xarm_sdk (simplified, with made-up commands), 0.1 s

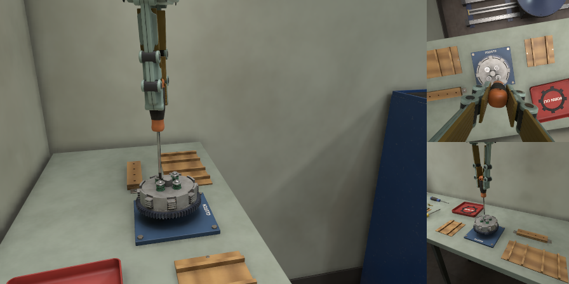R 799 6 276, 0 0 -100, -38 92 0, 31. Base. Camera 429 524 395, 42 -85 -32, -90 -44 0
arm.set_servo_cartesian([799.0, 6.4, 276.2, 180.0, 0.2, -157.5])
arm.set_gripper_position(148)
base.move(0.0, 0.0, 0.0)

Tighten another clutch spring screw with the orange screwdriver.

arm.set_servo_cartesian([800.1, 6.9, 276.4, 180.0, 0.2, -137.1])
arm.set_gripper_position(103)
